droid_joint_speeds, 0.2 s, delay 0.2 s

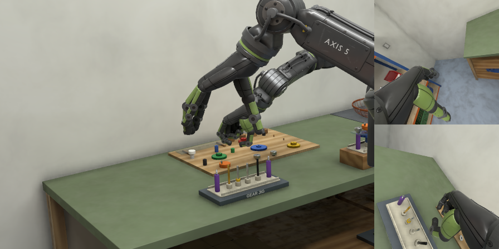R joints 89 49 -99 121 45 -78 88, 484 -177 971, 4 -1 -100, 99 -15 5, 12, tips 18 28 106, 18 66 108, 6 44 74, -10 41 66, -21 39 60. L joints 60 112 -27 110 108 -81 9, 312 476 1224, 0 0 -100, -100 0 0, 96, tips 15 12 123, 21 -106 124, 4 -106 125, -13 -107 122, -28 -104 102. Torso joints 449. Base. Camera 6 1472 1517, 34 -90 -26, -94 -34 -6

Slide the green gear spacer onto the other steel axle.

[-0.04, 0.38, 0.07, -0.32, 0.06, 0.30, -0.39, 0.87, 0.000, 0.000, 0.000, 0.000, 0.000, 0.000, 0.000, 0.000, 0.000, 0.000, 0.000, 0.000, 0.000, 0.000, 0.000, 0.00, 0.00, -0.01, 0.00, 0.00, 0.00, 0.00, 0.00, 0.000, 0.000, 0.000, 0.000, 0.000, 0.000, 0.000, 0.000, 0.000, 0.000, 0.000, 0.000, 0.000, 0.000, 0.000, 0.000, 0.000, 0.000, 0.00]
